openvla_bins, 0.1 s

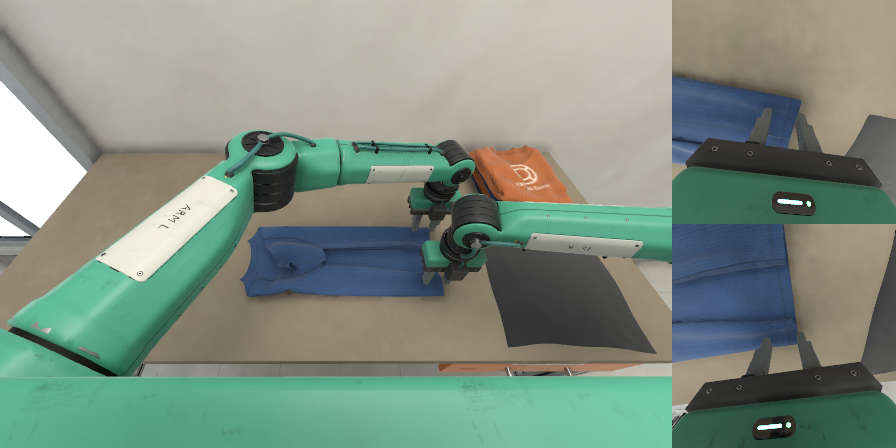R 230 124 616, -1 61 79, 100 1 0, 37. L 230 6 710, 0 62 79, 100 0 1, 36. Base. Head 0 52. Camera 1407, 0 -61 -79

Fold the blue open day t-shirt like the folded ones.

127 130 131 128 128 128 87 128 131 131 128 128 128 84 128 128 128 128 128
